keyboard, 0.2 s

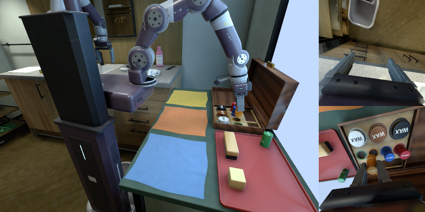R 360 335 626, 20 98 -7, 28 1 96, 30. L -368 175 1052, -1 100 -1, -96 -1 27, 94. Base. Camera 431, -2 45 89, 100 4 0

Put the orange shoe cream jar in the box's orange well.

R> d2 f13 w6 x5
